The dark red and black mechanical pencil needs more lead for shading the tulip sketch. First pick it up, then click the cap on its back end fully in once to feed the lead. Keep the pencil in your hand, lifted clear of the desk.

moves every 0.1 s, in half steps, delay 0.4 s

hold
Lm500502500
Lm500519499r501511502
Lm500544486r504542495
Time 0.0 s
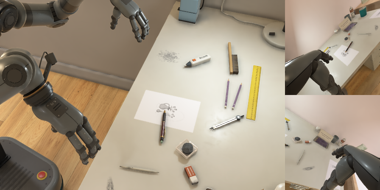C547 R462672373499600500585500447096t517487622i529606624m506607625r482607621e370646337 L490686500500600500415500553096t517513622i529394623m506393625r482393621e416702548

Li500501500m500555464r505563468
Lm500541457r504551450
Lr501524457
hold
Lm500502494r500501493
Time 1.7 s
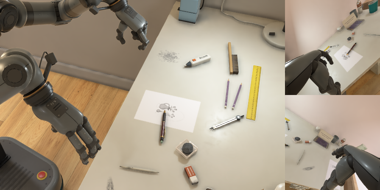C547 R462672373499600500585500447096t517487622i529606624m506607625r482607621e370646337 L497692487500600500409500542034t517490615i527423610m506456575r487460567e421699547

L532534435500482500500
L531536436500482500500t500499500
L530536439499482498500t500498500
L530538439497482499500t500497500
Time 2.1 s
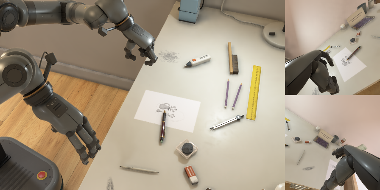C547 R462672373499600500585500447096t517487622i529606624m506607625r482607621e370646337 L504699473500600500404500528017t517477608i526431609m506456575r487460567e429695544

L530540439497482499500t500500499i500502499r500500499
L529542441499482498500t501497499i500504499m500500498r500500497
L527544442500482500500t500499500i500501500m500501500r500500499
L526548445500482500500t500497499i500502499m500500499r500500499
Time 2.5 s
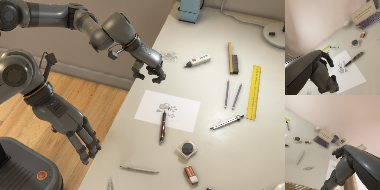C547 R463672373499600500585500447096t517487622i529606624m506607625r482607621e370646337 L511707459500600500401500514014t517475608i526434609m506456575r487460567e439695535

L523552448499482498500t499500501i500497501m500500501r500500502
L519554459499482498500
L513552470500484500500t500501501
L507542482500488500500
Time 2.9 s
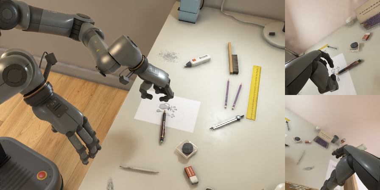C547 R463672373499600500585500447096t517487622i529606624m506607625r482607621e370646337 L517717446499600500400499500011t518473607i526436608m506457574r487460565e446698522

L503530492499494498500
L501516497499498498500
hold
hold
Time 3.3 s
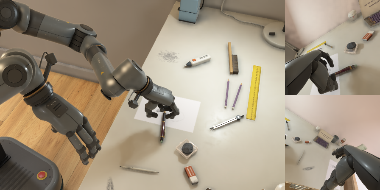C547 R463672373499600500585500447096t517487622i529606624m506607625r482607621e370646337 L521728438499600500401499487012t517473608i526434609m506456575r487460567e448702510

L501500502
L504508509500498500500
L509516516
L510520513500498500500
L506520508e499498507
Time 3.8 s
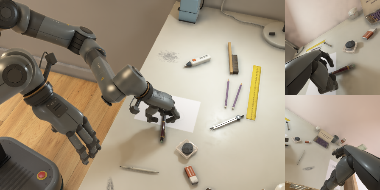C547 R463672373499600500585500447096t517487622i529606624m506607625r482607621e370646337 L521731438500600500401500485012t517473608i526434609m506456575r487460567e447704509

L502520504
L500516500t500497500i500503500
L499512498t500495500i500505500
L500510500i500505500
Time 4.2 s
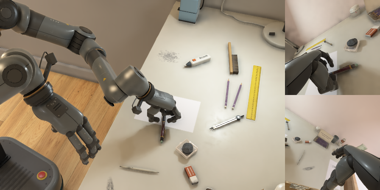C547 R463672373499600500585501447096t517487622i529606624m506607625r482607621e370646337 L523734440500600500401500484012t517473608i526434609m506456575r487460567e447704510

Li500505500
Li500505500
Lt500499500i500505500
Lt500498500i500505500
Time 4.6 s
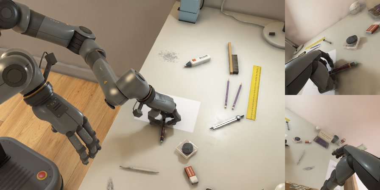C547 R462672373499600500585501447096t517487622i529606624m506607625r482607621e370646337 L523738440500600500401500484008t517471608i525436609m506456575r487460567e446704510

Lt500497500i500505500
Rt501500500i500501500 Lt500496500
Rt524515503i501507497m500505499r500501500 Lt500498498i500503498m500500499r500500499
Rt552544495i502522487m500516496r499510496 Lt501497498i500504498m500500497r500500497
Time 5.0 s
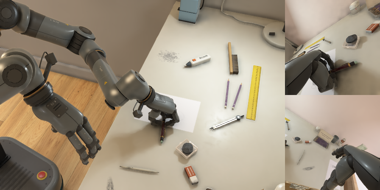C547 R462672373499600500585501447096t517487622i529606624m506607625r482607621e370646337 L523739440500600500401500484002t517468608i525442609m506456575r487460567e446705510

Rt558573476i504531479m500531489r498520491 Lt501497498
Rt530588457i503529477m500533485r497525486 Lm500500497r500500497
Rt491576457i502516485m500528482r497525482 Lm500500497r500500497
Rt477546473m500514489 Lr500499498
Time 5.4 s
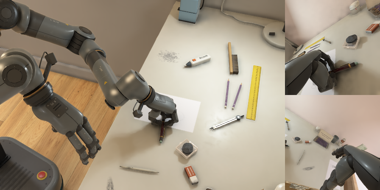C547 R462672373499600500585500447096t523490623i529607623m506608624r482607621e370645337 L523739440500600500401500484000t517467609i525445610m506456575r487460567e446705510

Rt486516492i500504496m500504495r500505496 Lr500499498
Rt495498504i499492508m500487510r501495504 Lm500500499
Rt495483512i495459524m500443521r504464519
Rt485470513i492425525m500406496r507420507
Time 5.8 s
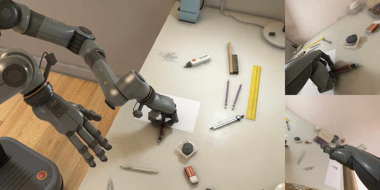C547 R462672373499600500585501447042t578583584i533637603m506646609r479634607e370645337 L523739440500600500401500484000t517467608i525446609m506456571r487460563e446705510

Rt473459505i493426512m500413461r507412472
Rt468460496r504441449
Rt477473495r501479458
Rt488488495i499493498m500497493
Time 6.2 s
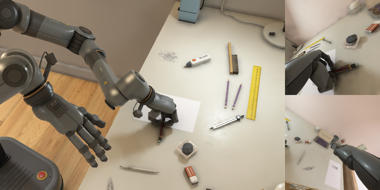C547 R463672373499600500585500447017t561595581i531626613m506631618r480629610e370645337 L523739440500600500401500484000t517467608i525446609m506456569r487459561e446705510

Rt495497496m500500495
R501500502t497497497i500495499r500500498 L500496500t501492497i499507496
R507500506503500497500i500496499 L498486501496500502500t502486494i499512492
R516502511508498492500m500500499 L499472503489502505500t503481490i499516488m500500498r500499498
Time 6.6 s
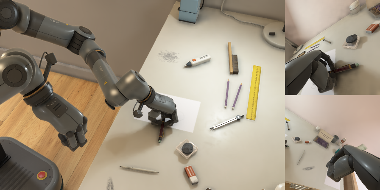C547 R462672373499600500585501447000t530549585i524554625m506544580r487541572e370646337 L523739440500600500401500484000t517467608i525446609m506456569r487459561e446705510

R526504519514498487500i500499500 L499452503481506506500m500500497
R539506529519498483500 L501436502475506509500t505483491i499517488m500500497r500499497
R549508535522498481500 L497424499474506510500t506484492m500500497
R555510539525496478500 L494422496472508510500m500499498r500499498
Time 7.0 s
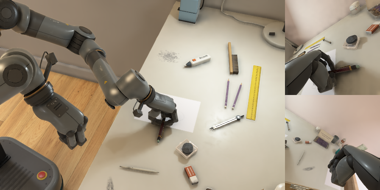C547 R463672374500600500585500447000t524545581i524548624m506544576r487540567e370646337 L523737440500600499401499484000t516466608i524447609m506456569r487459561e446704510

R555510539526496475500 L490428493472508510500
R553512540528496474500 L487434490474508510500e503490507
R554512542528496474500 L483442486474506511500
R554514542526498475500 L479452483473506512500
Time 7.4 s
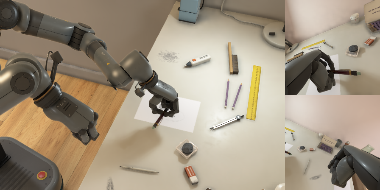C547 R472674380511598513586497449000t523544581i524548624m506544575r487540567e373650338 L522724440493598482401491489000t514464607i524447609m506456565r487458558e446703514

R553516544527498477500 L475464478472508510500
R553518544528496474500 L475476478472508510500
R551520545528496474500 L478486479472506510500
R546524545526498475500 L481492482475506509500
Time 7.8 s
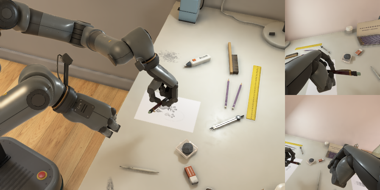C547 R485676389528590533586491450000t523544581i524548624m506544575r487540567e376658340 L519709437484592463402482498000t514464607i524447609m506455564r486457557e447701515

R538526542523498479500 L485498487483504506500
R529524535519498483500 L490500491491502504500
R517518523512498488500e505538515 L493500494495502502500
R506510513508500492500e501524508
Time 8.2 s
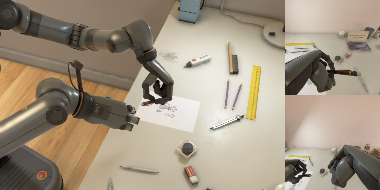C547 R497679400542575551585486450000t523544581i524548624m506544575r487540567e380667343 L513703432474580446404474508000t514464607i524447609m506455564r486457557e444705515

R502506505505500496500e499510503
Re501504502 Lt508484492i499517487m500500499
hold
hold
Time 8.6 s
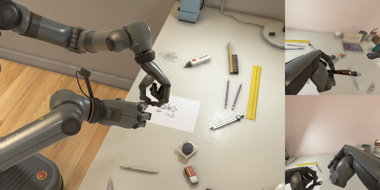C547 R504684408550562561584482449000t523544581i524548624m506544575r487540567e383676348 L511703429470574440405472513000t514464607i524447609m506455564r486457557e442708514

hold
hold
R499500503e499476492
Re503442488
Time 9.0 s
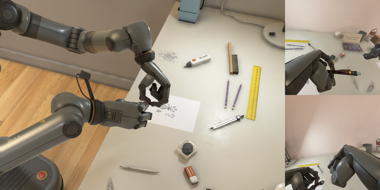C547 R504684408551559562584481449000t523544581i524548624m506544575r487540567e383678348 L510703429470574439405472513000t515464607i524447609m506455564r486457557e442708514

Re500424485
Re500422489
Re502420499 Le500500500
Re502420505
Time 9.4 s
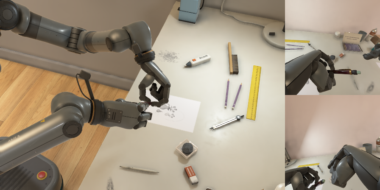C547 R504685409551559562584481449000t523544581i524548624m506544575r487540567e383676348 L510703429470574440405472513000t515464607i524447609m506455563r486457557e442708514

R500498500e504418514
R499500503e504426518
Re504430524
Re504432529
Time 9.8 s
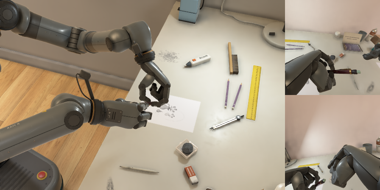C547 R504685408551559562584481449000t523544581i524548624m506544575r487540567e383659346 L510703429470574440405472513000t515464607i524447609m506455563r486457557e442708514

Re504434533
Re505442535
Re503450536
Re504458533
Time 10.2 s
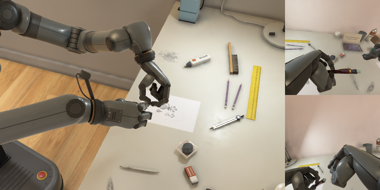C547 R504685408551559562584481449000t523544581i524548624m506544575r487540567e384643349 L510703429470574440405472513000t515464607i524447609m506455563r486457557e442708514

R492504506498506496500e499500498
R481508511495514489500e493540466
R474512511493520484500e495558459
R470508516491524480500
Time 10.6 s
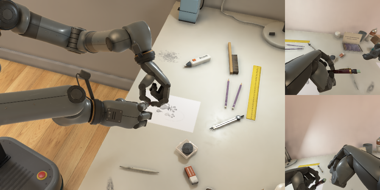C547 R504684408551559562584481449000t523544581i524548624m506544575r487540567e385630356 L510703429470574440405472513000t515464607i524447609m506455563r486457557e442708514

R471506517493524479500e508534492 Lt508484492
R474508525494520483500e517468538
R481508517496514486500e520420574 L500500500
R488502508496510491500e512436562
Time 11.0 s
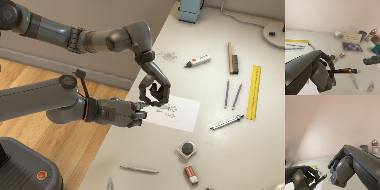C547 R501686410560558555578474443000t523544581i524548624m506544575r487540567e384635353 L510703429470574440405472513000t515464607i524447609m506455563r486457557e442708514

R494500501496508495500e505474531
R497502497
hold
hold
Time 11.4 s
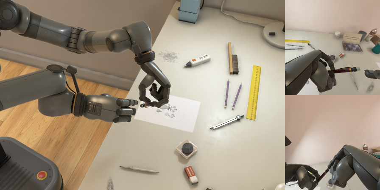C547 R496687414575551543564461434000t523544581i524548624m506544575r487540567e387631359 L510703429470574440405472513000t516464607i524447609m506455563r486457557e442708514

hold
hold
R508502492504492505500
R518502486507486510500
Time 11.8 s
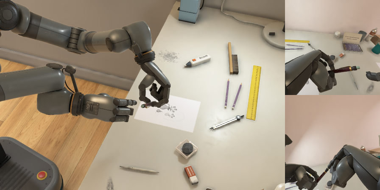C547 R496687413577550539561459432000t523544581i524548624m506544575r487540567e388628363 L510703429470574440405472513000t517465607i524447609m506455563r486457557e442708514

R522502481508484512500
R519502483508484512500
R512502488506488508500
R508500492
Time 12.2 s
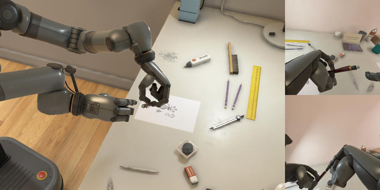C547 R496688413575551542563460433000t523544581i524548624m506544575r487540567e387628362 L510703429470574439405472513000t517465607i524447609m506455563r486457557e442708514

R503498497501498502500
R500498500
hold
hold
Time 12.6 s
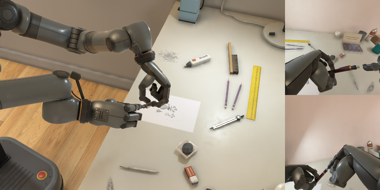C547 R500688410566554552573469439000t523544581i524548624m506544575r487540567e386628359 L510703429470574440405472513000t517465607i524447609m506455563r486457557e442708514

R503502501
R505504502
R505504502
R503504503
R502504505
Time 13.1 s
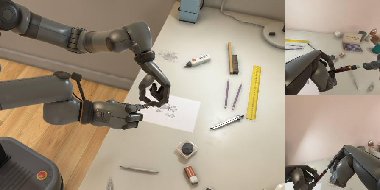C547 R500688410565554553574470439000t523544581i524548624m506544575r487540567e385628359 L510703429470574440405472513000t517465607i524447609m506455563r486457557e442708514

R503506507
R503506507
R503506507
R502506505i500499500
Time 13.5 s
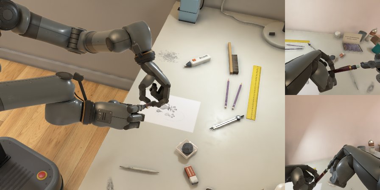C547 R501689410565554553574470439000t523544581i524548624m506544575r487540567e386629360 L511703429470574440405472513000t517465607i524447609m506455563r486457557e442708514

R500504504
R501504506
R501504506
hold
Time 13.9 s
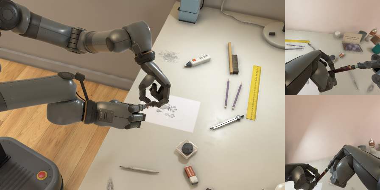C547 R502690412565554553574470439000t523544581i524548624m506544575r487540567e388630361 L511703429470574440405472513000t517465607i524447609m506455563r486457557e442708514

Ri500499500
hold
hold
R497498497
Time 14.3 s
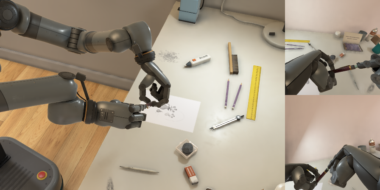C547 R502691412566554553573470439000t523544581i523547624m506544575r487540567e388630361 L511703429470574440405471513000t517465607i524447609m506455563r486457557e442708514

R492490488
R488478477e483476490
R486470469i500499499 Li499518486
R485468467
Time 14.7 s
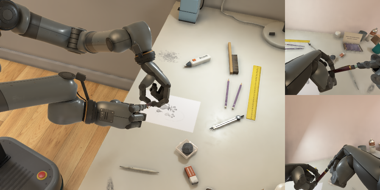C547 R502691412566554553574470439000t523544581i523547624m506544575r487540567e388630361 L511703429470574440405471513000t517465607i524447609m506455563r486457557e442708514

R485470467i500501500
R489478474
R493484484
R497492493
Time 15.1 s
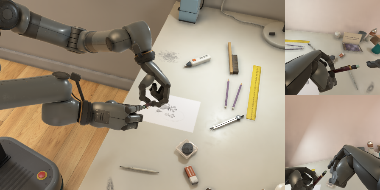C547 R500686407565554553574470439000t523543581i523547624m506544575r487540567e384626358 L510703429470574439405472513000t517465608i524447609m506455563r486457557e442707514

hold
R500500500
hold
hold
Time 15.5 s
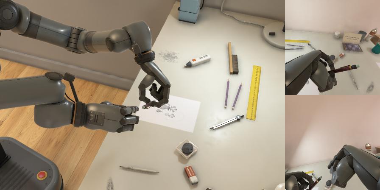C547 R497681402565554553574470439000t523543581i523547624m506544575r487540567e379623355 L510703429470574440405472513000t517465608i524447609m506455563r486457557e442708514

hold
hold
hold
hold
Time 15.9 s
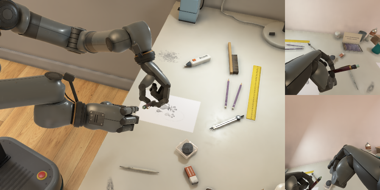C547 R497681402565554553574470439000t523543581i523547624m506544575r487540567e379623355 L510703429470574440405472513000t517465608i524447609m506455563r486457557e442708514

hold
hold
hold
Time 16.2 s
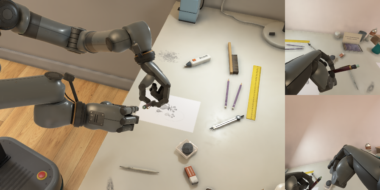C547 R497681402565554553574470439000t523543581i523547624m506544575r487540567e379623355 L510703429470574440405472513000t517465608i524447609m506455563r486457557e442708514

hold
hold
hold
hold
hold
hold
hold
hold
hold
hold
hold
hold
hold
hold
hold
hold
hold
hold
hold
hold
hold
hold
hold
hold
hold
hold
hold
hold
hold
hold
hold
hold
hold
Lt505483492i499518485
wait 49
Lt504484492
hold
hold
hold
hold
hold
hold
hold
hold
hold
hold
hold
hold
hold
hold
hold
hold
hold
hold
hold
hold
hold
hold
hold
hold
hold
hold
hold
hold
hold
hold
Lt507484493
done
